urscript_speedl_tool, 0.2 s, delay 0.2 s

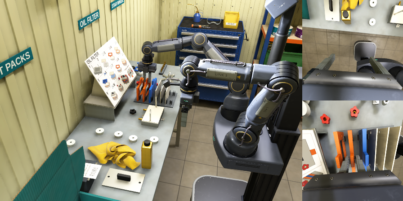R -14 795 1492, 0 100 0, 97 0 -25, 21. L 154 627 872, 0 100 0, 24 0 97, 110. Base. Camera 918, 1 54 84, 100 -2 0

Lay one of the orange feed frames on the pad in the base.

speedl(in_tool([0.000, 0.000, 0.003, 0.00, 0.00, 0.00]), a=5) # right
rq_move(255) # right
speedl(in_tool([0.000, 0.000, 0.000, 0.00, 0.00, 0.00]), a=5) # left
rq_move(0) # left
set_base([0.000, 0.000, 0.00])
